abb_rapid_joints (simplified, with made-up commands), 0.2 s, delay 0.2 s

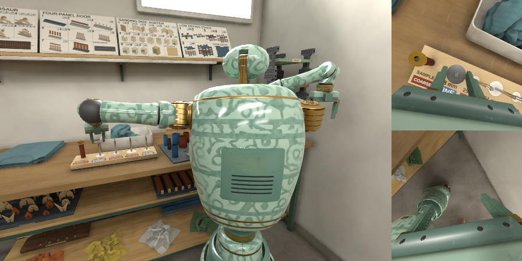R joints 110 -20 63 124 11 141 15, 319 -419 267, 0 0 -100, 0 -100 0, 110. L joints 85 112 -81 85 -107 70 -9, 326 745 125, 35 24 -91, 58 -82 0, 44. Torso joints 252. Base. Camera -638 124 445, 96 7 -26, 7 -100 -1
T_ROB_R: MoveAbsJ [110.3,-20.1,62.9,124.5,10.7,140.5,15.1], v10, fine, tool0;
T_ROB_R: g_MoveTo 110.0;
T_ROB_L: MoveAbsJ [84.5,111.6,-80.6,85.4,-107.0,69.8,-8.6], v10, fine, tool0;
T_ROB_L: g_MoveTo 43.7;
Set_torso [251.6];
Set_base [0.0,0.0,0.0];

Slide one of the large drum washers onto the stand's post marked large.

T_ROB_L: MoveAbsJ [88.3,109.9,-92.3,84.5,-104.9,59.7,-4.8], v300, fine, tool0;
T_ROB_L: g_MoveTo 30.0;
Set_base [-0.1,-0.2,0.0];
